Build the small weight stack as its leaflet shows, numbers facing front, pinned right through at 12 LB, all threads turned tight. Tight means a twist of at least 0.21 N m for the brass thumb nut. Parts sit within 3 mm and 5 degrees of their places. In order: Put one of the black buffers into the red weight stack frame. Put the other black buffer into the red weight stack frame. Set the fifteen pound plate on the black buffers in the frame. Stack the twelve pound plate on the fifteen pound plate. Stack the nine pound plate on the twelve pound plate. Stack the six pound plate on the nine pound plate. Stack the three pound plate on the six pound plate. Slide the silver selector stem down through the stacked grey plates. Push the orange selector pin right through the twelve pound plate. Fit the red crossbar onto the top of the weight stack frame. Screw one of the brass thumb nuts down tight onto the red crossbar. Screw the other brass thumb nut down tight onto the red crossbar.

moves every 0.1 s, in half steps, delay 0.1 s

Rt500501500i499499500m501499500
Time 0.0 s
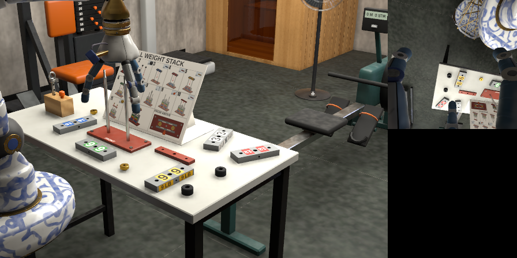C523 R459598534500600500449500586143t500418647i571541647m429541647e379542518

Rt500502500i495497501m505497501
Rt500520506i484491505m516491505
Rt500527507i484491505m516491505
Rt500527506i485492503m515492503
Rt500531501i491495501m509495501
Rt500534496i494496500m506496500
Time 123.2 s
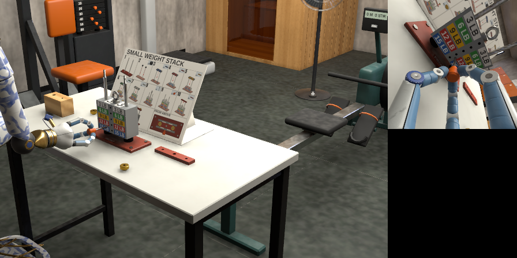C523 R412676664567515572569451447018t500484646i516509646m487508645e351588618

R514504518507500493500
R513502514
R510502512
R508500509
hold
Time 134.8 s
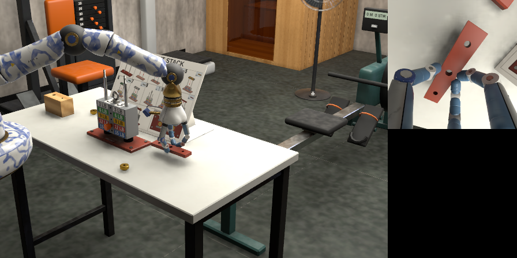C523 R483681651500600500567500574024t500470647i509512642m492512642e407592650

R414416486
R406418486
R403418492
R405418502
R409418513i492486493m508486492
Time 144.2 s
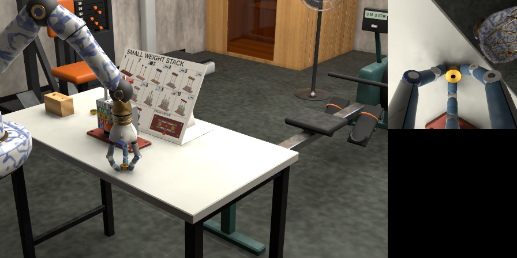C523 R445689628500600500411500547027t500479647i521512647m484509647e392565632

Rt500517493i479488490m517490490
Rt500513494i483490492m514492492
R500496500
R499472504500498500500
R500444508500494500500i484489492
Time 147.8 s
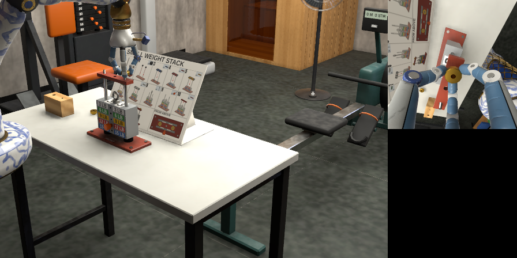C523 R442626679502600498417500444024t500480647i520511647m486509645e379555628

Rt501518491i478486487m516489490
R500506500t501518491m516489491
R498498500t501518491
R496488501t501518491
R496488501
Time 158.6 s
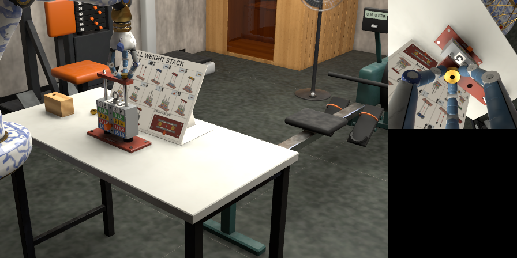C523 R442628679500600500424500565023t500480646i517511646m484510646e375552635

R502498500500610498500
R502498500500610500500
R504498497500610500500
R502498498500610498500
R502498498500610498500
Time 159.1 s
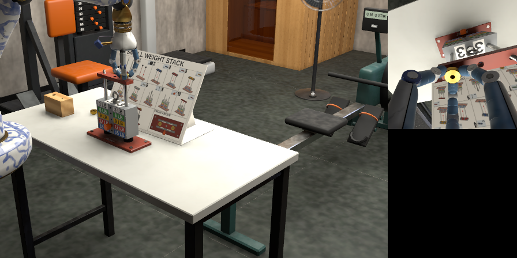C523 R443628678500600500517500598023t500480646i517510646m485510645e373551639

R502498498500612500500
R501498496500612500500
R501498496498610498500
R501498496498610498500
R501498496500612500500
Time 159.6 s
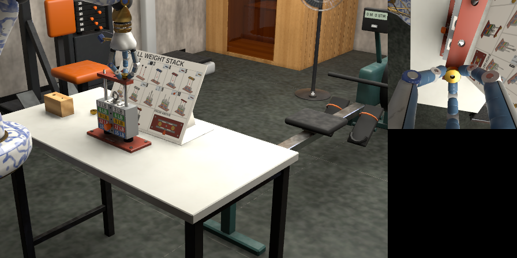C523 R443628678500600500594500535023t500480646i517510646m485510645e371550643

R499498496500612500500
R499498496498610498500e495500505
R499498496498610498500
R499498496500610500500
R500498498500610500500
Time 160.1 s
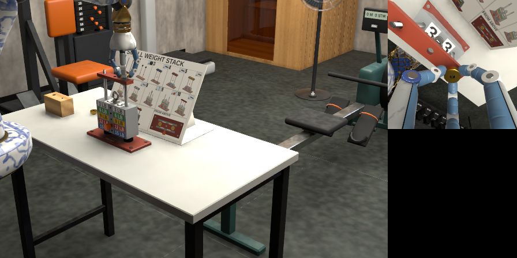C523 R442628678500600500577500437023t500480646i517510646m485509645e369550645

R498498498498612500500
R498498498498612500500
R500498498498612498500
R500498498500610498500
R500498500500610500500
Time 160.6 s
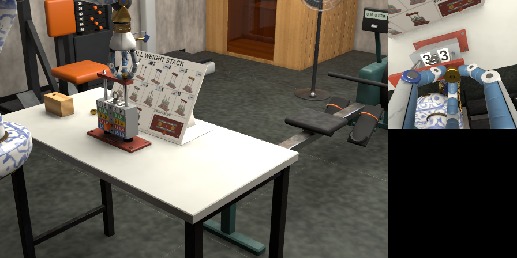C523 R442628678500600500494500400023t500480646i517510646m485509645e368550648

R500498500500604500500
R500498500498564500500
R500498498500522500500t501527484i467478474
R500498498500504500500t501525486i470480477m527483479
Rt501521490i474482483m523486485
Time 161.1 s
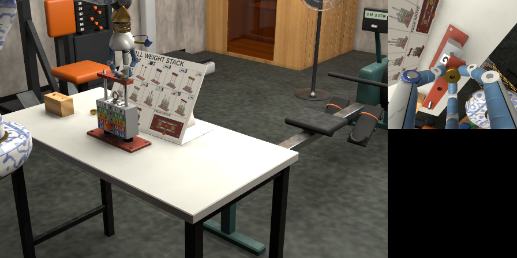C523 R442628678500600500431500428023t500480646i517510646m485509645e366550651

Rt501524487i471481479m526484481
Rt501519490i476484484m521487486
Rt500507497i491494496m508495496
Rt500499500i501500500m500501500
Ri501501500m499501500
R500498500500492500500t500499500i502501500m499501500
R500498498500450500500t500499499m499501499
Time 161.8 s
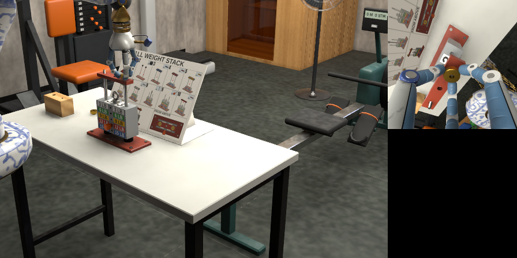C523 R442628678500600500432500427028t500477647i519511647m482510646e366550651

R500498498500406502500t500495500i505503500m495503500
R500498498500386502500t500493500i506503500m493504500
R500498498500384500500i505503500
R500498498500382500500t500498500e506498480
R502498498500382502500
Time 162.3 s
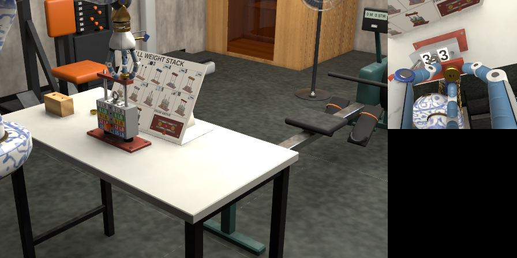C523 R442627678500600500515500401042t500470647i525514647m476514646e367550648

R504500497500382502500t500501500
R502500500502382502500
R502500500502382500500
R502500500500382500500
R500500502500382502500
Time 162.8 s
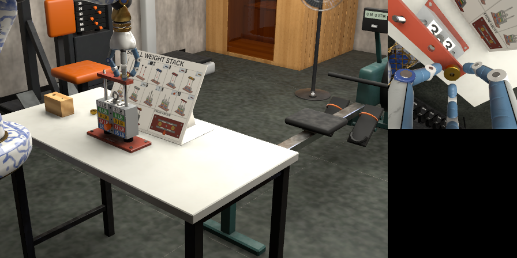C523 R443627677500600500598500480043t500471647i525515647m475514646e369550644

R502500502500382502500
R502500502500382500500
R500500502500382500500
R500500502500382500500e511504482
R500500502500384502500
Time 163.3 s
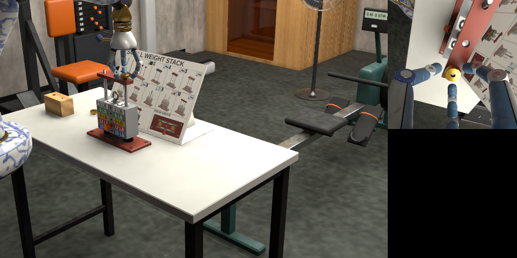C523 R443627678500600500561500579043t500471647i525515647m475514646e372551640

R500498502500384502500
R498498502500382500500
R498500502500382500500
R498500502500382500500
R498500502500382502500
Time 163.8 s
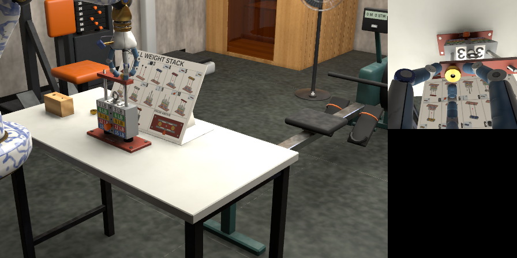C523 R443627678500600500467500594043t500471647i525515647m475514646e373552637

R498500500500382502500e512506477
R498500498500382500500
R498502498500384500500
R498502500500384500500
R500502500500390502500
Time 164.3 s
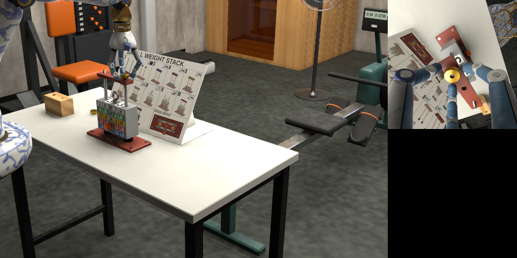C523 R442627679500600500400500501043t500471647i525515647m475514646e377553631

R500502498500430502500
hold
hold
hold
Rt500503500i497498500m502499501
Rt500505500i496497500m503498501
